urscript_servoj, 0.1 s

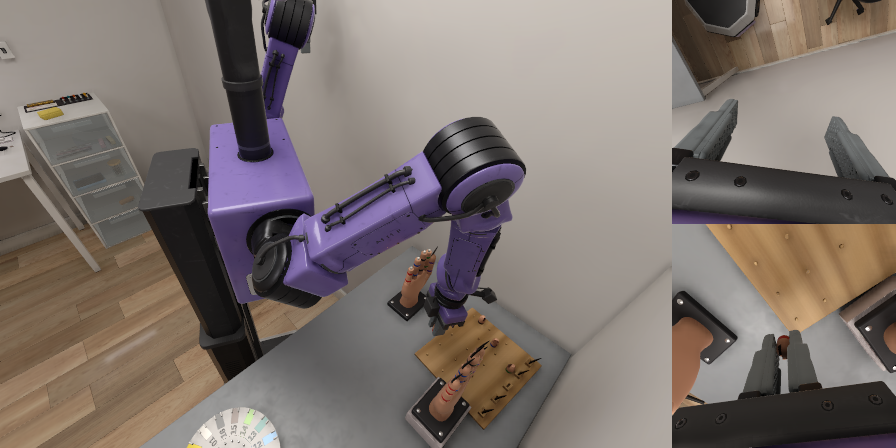R joints 137 13 6 122 130 24 38, 408 -244 113, 0 -1 -100, -11 -99 1, 14. L joints 161 -17 -82 91 67 -128 -32, 250 500 597, 0 0 -100, 0 100 0, 94. Torso joints 785. Base. Camera 45 -566 816, 22 72 -66, 96 -28 1
servoj([2.3928, 0.2294, 0.1080, 2.1264, 2.2702, 0.4167, 0.6554]) # right
rq_move(217) # right
servoj([2.8073, -0.2996, -1.4345, 1.5930, 1.1775, -2.2327, -0.5500]) # left
rq_move(0) # left
set_torso([0.785])
set_base([0.000, 0.000, 0.0000])

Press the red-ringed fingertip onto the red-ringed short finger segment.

servoj([2.5692, 0.2391, 0.2656, 2.2088, 2.2691, 0.6121, 0.5235]) # right
rq_move(255) # right
servoj([2.8069, -0.3012, -1.4344, 1.5959, 1.1773, -2.2310, -0.5511]) # left
set_base([0.000, 0.000, 0.0002])
